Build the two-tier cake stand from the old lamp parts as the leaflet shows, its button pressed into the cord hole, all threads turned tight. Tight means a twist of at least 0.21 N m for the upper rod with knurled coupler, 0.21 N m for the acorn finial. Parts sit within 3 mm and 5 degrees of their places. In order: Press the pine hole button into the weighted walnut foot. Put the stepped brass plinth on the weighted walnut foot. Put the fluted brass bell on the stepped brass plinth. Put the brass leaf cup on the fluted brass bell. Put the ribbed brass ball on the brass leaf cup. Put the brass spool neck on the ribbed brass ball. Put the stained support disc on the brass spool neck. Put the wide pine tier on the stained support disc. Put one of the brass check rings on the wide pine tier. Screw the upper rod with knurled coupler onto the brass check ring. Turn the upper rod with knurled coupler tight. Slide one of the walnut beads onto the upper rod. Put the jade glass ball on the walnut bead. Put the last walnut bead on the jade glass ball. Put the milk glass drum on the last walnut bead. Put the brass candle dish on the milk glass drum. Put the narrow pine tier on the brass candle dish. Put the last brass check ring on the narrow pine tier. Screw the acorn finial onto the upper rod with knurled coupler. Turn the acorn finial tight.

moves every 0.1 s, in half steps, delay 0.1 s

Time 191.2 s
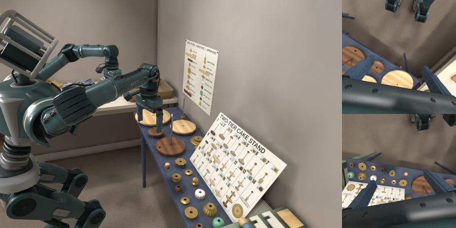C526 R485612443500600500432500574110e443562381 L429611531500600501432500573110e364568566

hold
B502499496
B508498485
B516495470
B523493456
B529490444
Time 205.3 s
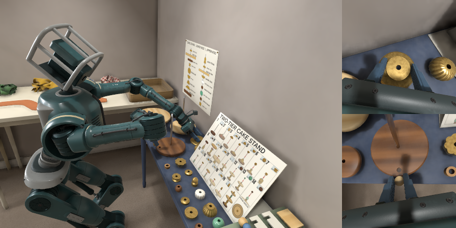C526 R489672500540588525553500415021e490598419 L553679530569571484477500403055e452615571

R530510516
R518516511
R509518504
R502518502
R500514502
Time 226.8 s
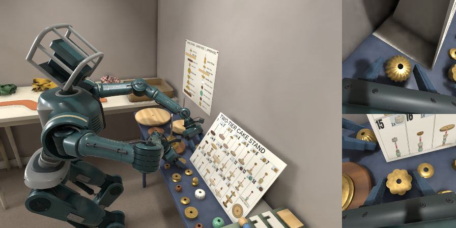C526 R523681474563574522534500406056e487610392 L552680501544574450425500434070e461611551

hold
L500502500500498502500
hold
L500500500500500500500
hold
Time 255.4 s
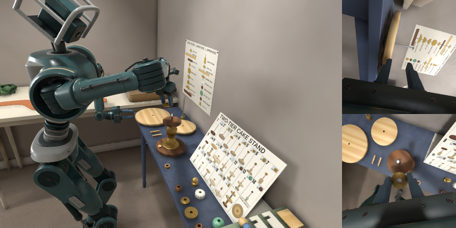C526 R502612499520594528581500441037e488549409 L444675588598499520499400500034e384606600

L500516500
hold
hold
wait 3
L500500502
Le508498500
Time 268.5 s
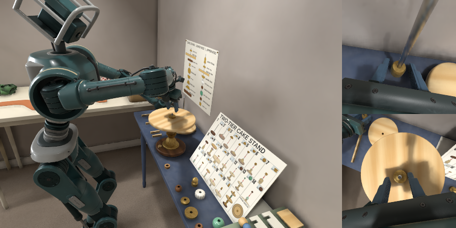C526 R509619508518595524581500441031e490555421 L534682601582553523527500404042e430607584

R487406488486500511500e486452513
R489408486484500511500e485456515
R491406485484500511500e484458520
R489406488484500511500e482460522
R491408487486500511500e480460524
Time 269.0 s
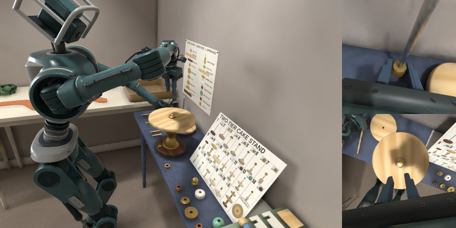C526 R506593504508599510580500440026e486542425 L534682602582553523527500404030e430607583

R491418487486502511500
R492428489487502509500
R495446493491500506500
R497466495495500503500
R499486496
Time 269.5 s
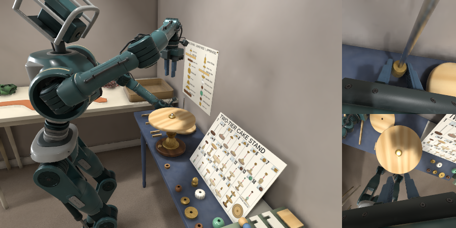C526 R504576502501600501580500440026e482536430 L534682602582553523527500404030e430608583

hold
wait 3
R502500502
hold
R502502502
hold
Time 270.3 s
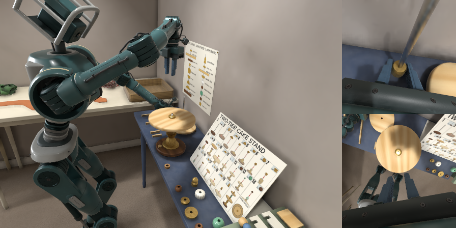C526 R504575502501600501580500439026e482536431 L534682602582553523527500404030e430607583

hold
hold
L500476498
L499450494
L489430478
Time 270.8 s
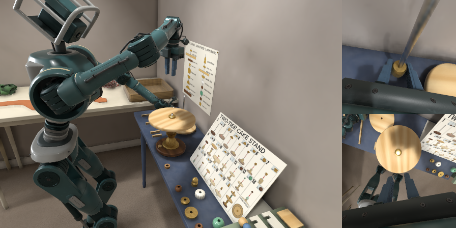C526 R504576502501600501580500439026e482536431 L534677601582553523527500404030e430602587

L477426458500502500500
L469428445
L465430438
L466428433500502500500
L467428435
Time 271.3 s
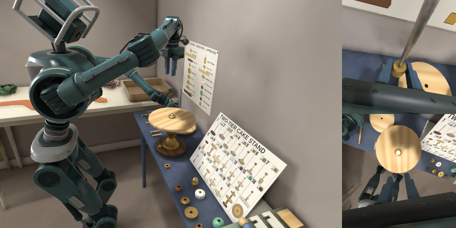C526 R504575502501600501580500439026e482536431 L526658586582553522526500403030e423586597

L469430435500502500500
L469430435
L468430431500502500500
L467434429
L471438426502502500500
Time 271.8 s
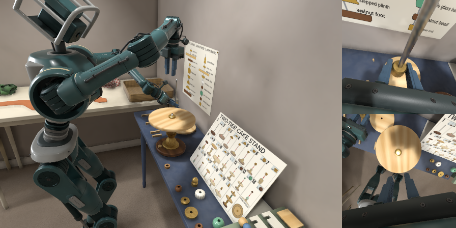C526 R504575502501600501580500439026e482536431 L516640567582554521525500403030e420578600

L472444420e517476495
L473450416500502500500e530480486
L474456411500502500500e539486480
L476464409e548490474
L475470407500502500500
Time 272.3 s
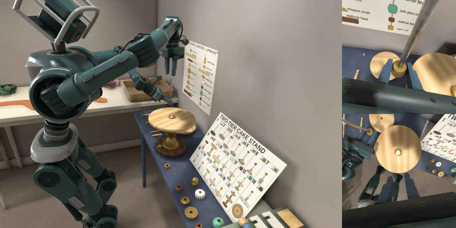C526 R504575502501600501580500439026e482536431 L508627544582554519523500403030e428573595

L477478405
L479486404502502500500
L482488402
L483492404500502500500
L483492407
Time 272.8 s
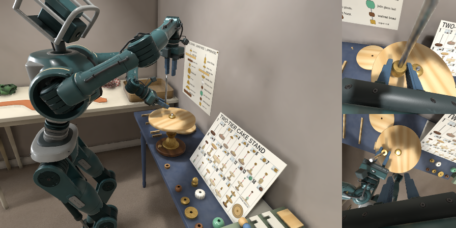C526 R504575502501600501580500439026e482536431 L502623517583553518521500402030e446575579

L484494420500502500500
L488496441
L493498465500502498500
L497498484
hold
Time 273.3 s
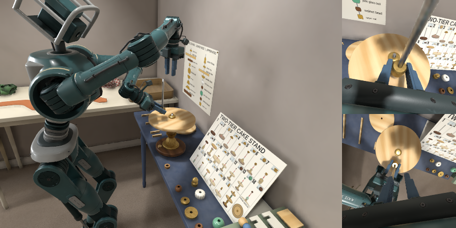C526 R504575502501600501580500439026e482536431 L500622503583553517520500402030e454577567

hold
L518500509
L536498519
L546498525
L546498527
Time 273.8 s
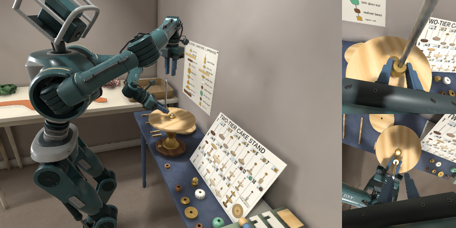C526 R504575502501600501580500439026e482536431 L506622507583553517520500402030e453576570

L537502523
L523506514
L511512506
L504516501
L500518500
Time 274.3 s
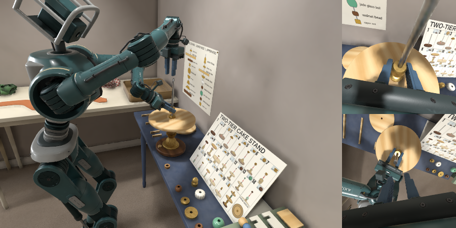C526 R504575502501600501580500439026e482536431 L512624510583553517520500402030e452577572

L500516500e500502502
L500510500498506502500e497492505
L500502498500514502500e489494516
L498500498500522500500
L498500498500530500500
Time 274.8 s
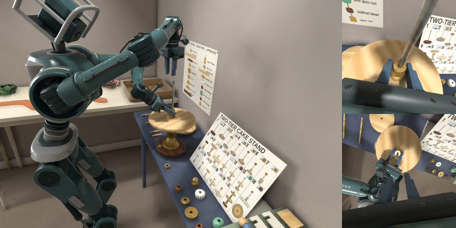C526 R504575502501600501580500439026e482536431 L512627510584553509510500401030e449577575

L498500498498534500500
L498500498500536500500
L498500498500536500500
L498498498500536502500
L496498499500534502500
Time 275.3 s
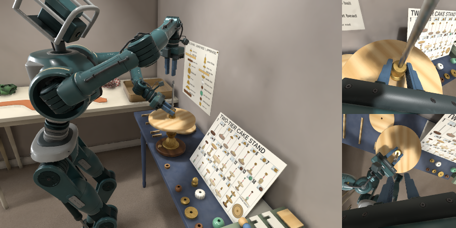C526 R504576502501600501580500439026e482536431 L513627509582553480477500403030e440573585

L496498499500534500500
L498500498500536500500
L498500498500536500500
L498500498500536500500
L496498499500534500500
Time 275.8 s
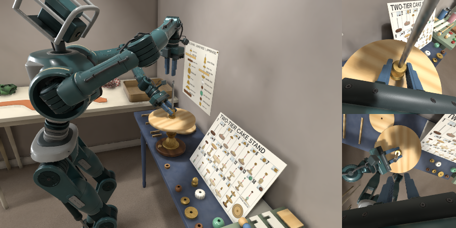C526 R504575502501600501580500439026e482536431 L512627508571553454446500416030e435568590

L496498501500530500500
L498498500500524500500
L498500500500514500500
hold
hold
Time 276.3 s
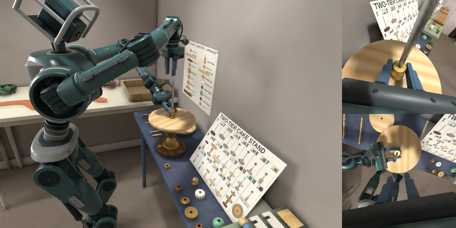C526 R504575502501600501580500439026e482536431 L512627508562553442431500427030e435562590

R509514516 L500500502500500502512
R519532533498500502500
R522546536 L500500500
R519552533e500524533
R510552518e503520514
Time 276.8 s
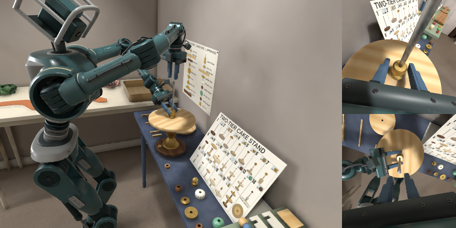C526 R508584509499600500580500439026e482541439 L512627508561553442431500427042e435561590

R503546505e508518498
R500536500
R500522500500500500474
R500510500
R500504500
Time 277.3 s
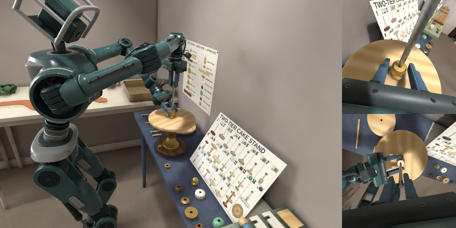C526 R509593509500600500580500439013e484544439 L512627508561553442431500427042e435561589

hold
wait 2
R495502503502498502500
hold
hold
R495502505502514502500 L500500502500496500500
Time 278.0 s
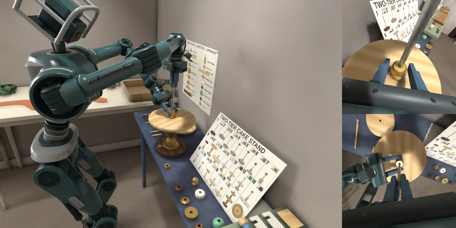C526 R509593509501600499580499440009e484544439 L512627508561553442431500427042e435561589

R495502505502534502500 L500500502500492500500
R495502503500566502500e496492501 L500500502500486500500
R495502505501594504500 L500500502500480500500
R493502505501606504500e494488501 L500500502500474500500
R493502505501608504500e492484502 L500500502500472500500
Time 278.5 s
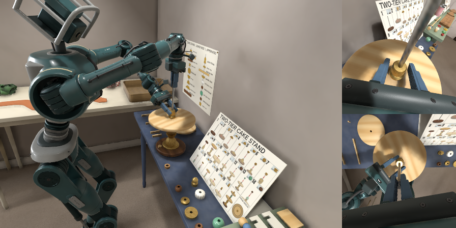C526 R510593509501600499535499406009e483542439 L512627508568553450441500419042e434567591

R493502505501610504500e492486502 L500500502500472500500
R493502507503610504500e494488501 L500500502500472500500
R495502507502608502500e492486502 L501500504500470500500
R495502507502608502500 L501500504502470500500
R495504507500608502500e491486504 L500502502502472500500
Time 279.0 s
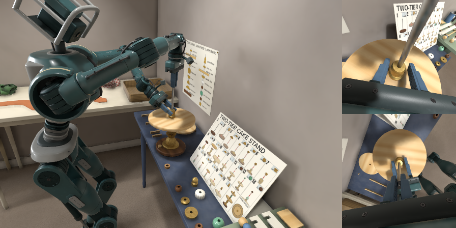C526 R509593509501600499439500421009e481538439 L512627509579553471466500406042e438573588

R497504507500610502500 L501502504500472500500
R497504507500610502500e489484506 L501502504500472500500
R497504507500608502500 L501500504500472500500
R497504507500608502500e487484509 L501500504500472500500
R497504507500608502500 L501502504502472500500
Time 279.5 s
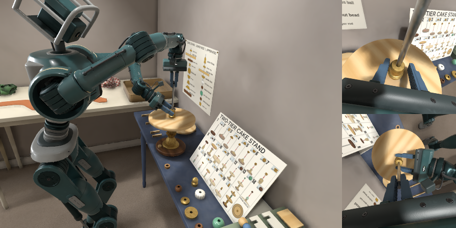C526 R509593509501600499401501511009e478533441 L512627509584553493492500400042e444576581

R497504507500610502500 L503502504502470500500
R499504504501610504500 L503502504500470500500
R499504504501610504500e500504502 L501502504500472500500
R499504504501608504500 L501500504500472500500
R499504506501608504500e506508499 L501500504500472502500
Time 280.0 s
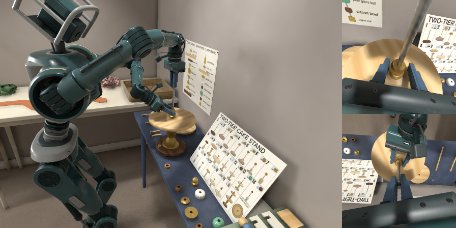C526 R509593509501600499458502591009e476531442 L512627510583553516519500402042e452580572

R501504506501610504500 L500500502500472500500
R503504505503610504500e504506497 L500502502500474500500
R501504506502608502500 L501502504500476500500
R503504504502610502500e504502497 L501500504500484500500
R503502504502610502500 L502502502500492500500
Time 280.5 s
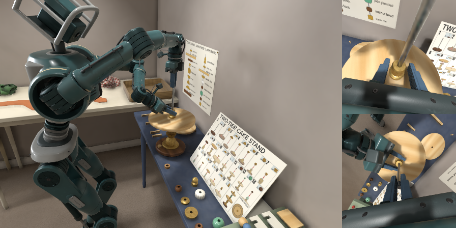C526 R508593509500600499555501584009e476532442 L512627511577553535542500409042e456582563

R503502504500610502500e504504497 L502502502500496500500
R503502504500606502500 L500502500500496500500
R503502504500588502500
R501502504500562502500 L500500500500498502500
R501502504500534502500
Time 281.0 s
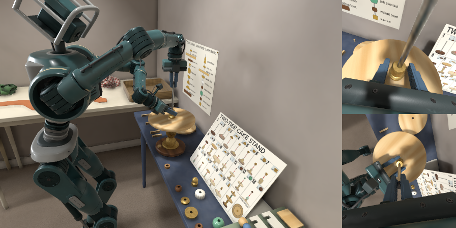C526 R509593509500600500600500509009e476531442 L512627511575553538546500411042e456583562

hold
hold
R500500502500500500500
hold
hold
hold
R500500500
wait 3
R500500502500498500510
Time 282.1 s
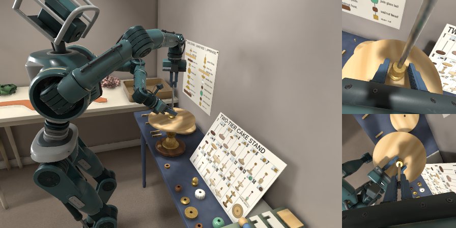C526 R509593509501600500600499499009e476531441 L512627511575554539546500411042e456583562

R500502502500486502500
R500502502500468502500
R500500500500436500500
R500500500500406498500e509512496
R500500500502394498500
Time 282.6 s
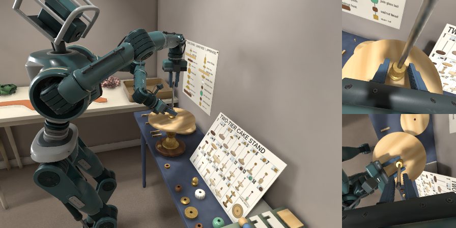C526 R509593510500600500590500545019e478533441 L512627511575554539546500411042e456583562

R500500500502392500500
R500502498500392500500e509518496
R500500500500392498500
R498498502502392498500
R500500500502392498500e509514496
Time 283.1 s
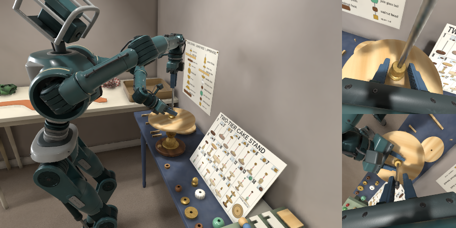C526 R509593510500600500509500600019e481539439 L512627511575554539546500411042e456583562

R502500500502392498500
R502500500500392500500e506512499
R500500500500392500500
R500502500502392498500
R500502500502392498500e505512497
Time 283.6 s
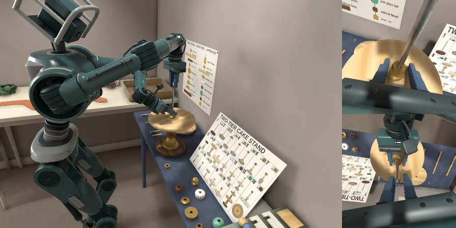C526 R509593510500600500420500560019e483543439 L512627511575554539546500411042e456583562

R500500500500390498500
R498498500500392498500
R500500500502392500500e506512499
R502502500502392500500
R500500500502390498500e504508499
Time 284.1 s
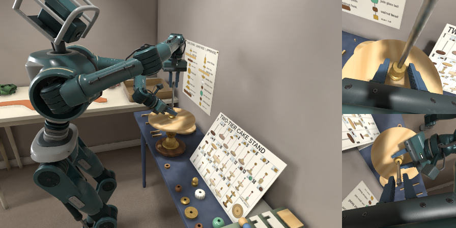C526 R509593510500600500408500462019e485546438 L512627511575554539546500411042e456583562

R500500500502392498500
R500500500500392498500
R500500500500392498500e502508502
R500500500502392498500
R500500500502394500500
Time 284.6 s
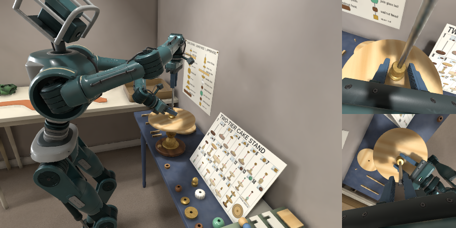C526 R509593510500600500484500401019e486549438 L512627511575554539546500411042e456583562

R500500500500392500500e500508502
R500500500502390498500
R500500500502394498500
R500500500502414500500e502504500
R500500500500442500481
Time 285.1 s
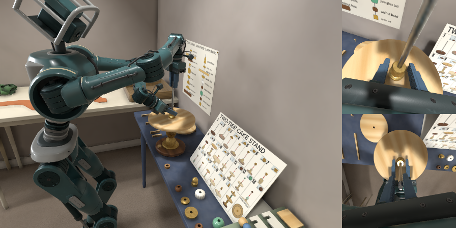C526 R509593510500600500572501430019e486551439 L512627511575554539546500411042e456583562

R500500500500482498500
R500502500500522500500
R498500500500564502500
R496500503500596502500e498492500
R496500503500608502500
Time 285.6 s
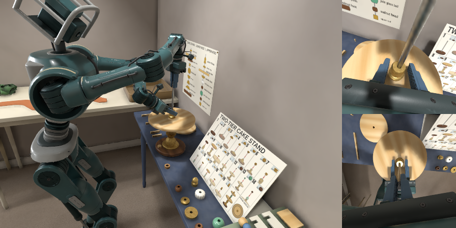C526 R509593509501600500546499411009e486550438 L512627511575554539546500411042e457583562

R495500503501610504500e496488501
R495500505501610504500
R495500507501610504500
R495502507502610502500e498490500
R497502505502610502500
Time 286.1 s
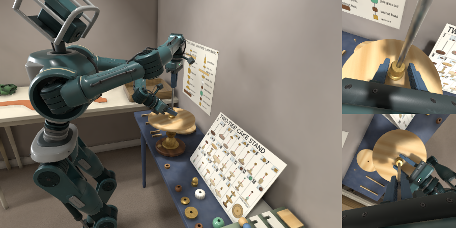C526 R509593509501600499448499415009e485547439 L512627511575554539546500411042e457583562

R497502507502610502500
R497502507500610502500e494488501
R497502507500610502500
R499502506500610502500
R499502506500610502500e493486504
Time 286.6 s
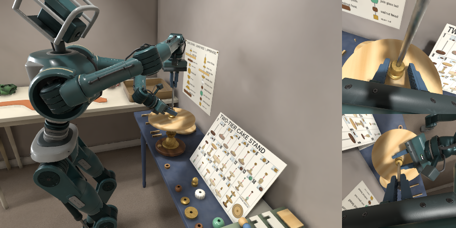C526 R509593509501600499400501501009e484545438 L512627511575554539546500411042e456583562

R499502504500612502500
R499504504500612502500
R499502504501610504500e495488503
R499502504501610504500
R499502504501612504500e493486505
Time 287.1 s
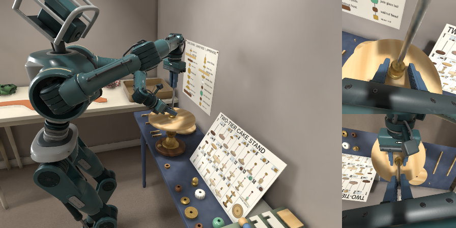C526 R509593509501600499450501586009e482541439 L512627511575554539546500411042e456583562

R501502506501610504500
R503502505501610504500e491486504
R503502504502610502500
R503502504502612502500
R503502504500612502500e489484504
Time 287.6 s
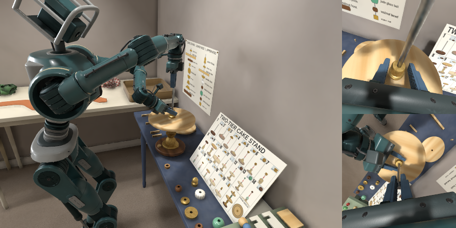C526 R508593509500600499548501588009e480537440 L512627511575554539546500411042e456583562

R505502503500612502500
R504502501500612500500
R504502501500608500500e487482507
R504502501500586502500
R502502502498562502500
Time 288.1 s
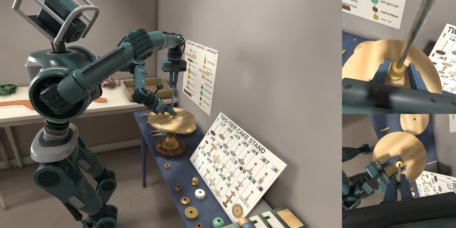C526 R508593510500600500599500512009e477532441 L512627511575554539546500411042e456583562

R502502502498536502500
hold
hold
R502502500500486500510
R502502500500466500500
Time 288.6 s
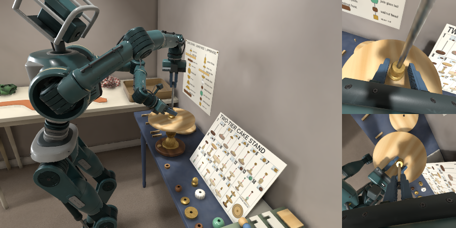C526 R508593510501600500600499501009e477532441 L512627511575554539546500411042e457583562

R502502502500436500500e506510501
R500500500500406500500
R498500500500394500500
R500500500502390500500e511516496
R502500500502390498500
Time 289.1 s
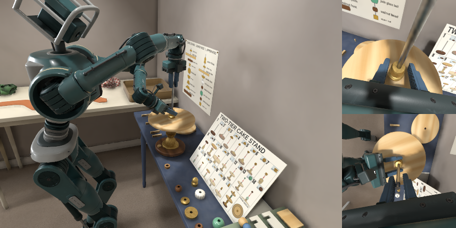C526 R509594510500600500567500575019e479536440 L512627511575554539546500411042e456583562

R500498500502392498500
R500500498500390500500e509516496
R500500500500392500500
R500500500502390498500e508514498
R500500500502392498500
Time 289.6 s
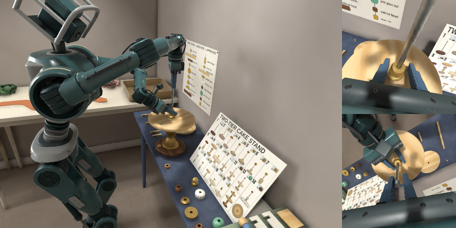C526 R509593510500600500470500595019e482540439 L512627511575554539546500411042e456583562

R500500500500390498500e506512499
R500502500500390498500
R500500500502390500500
R500500500502392500500e506512499
R502500500502392498500
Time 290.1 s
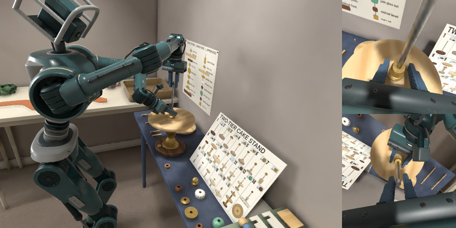C526 R509593510500600500403500523019e484544438 L512627511575554539546500411042e456583562

R500500500500392498500
R500500500500390498500e502510502
R500500500502390498500
R500500500502392498500e504508499
R500502500500392500500
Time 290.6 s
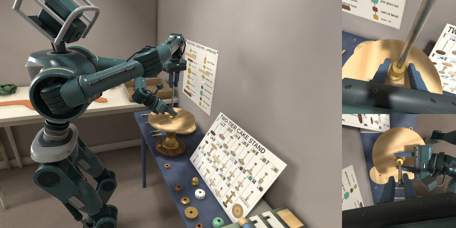C526 R509593510500600500430500429019e485547438 L512627511575554539546500411042e456583562

R500500500500390500500
R500500500502390498500e504508499
R500500500502390498500
R500500500502392498500e502506500
R500502500502392500500
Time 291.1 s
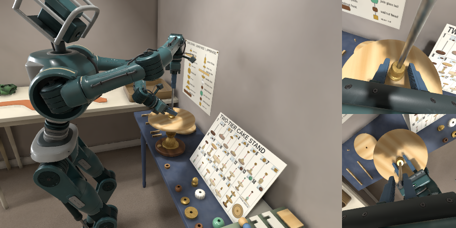C526 R509593510500600500526500403019e486550438 L512627511575554539546500411042e456583562

R500500500502394500500
R500500500500414498500e500504500
R500500500500440498481
R500498500500482500500
R500500500500522500500
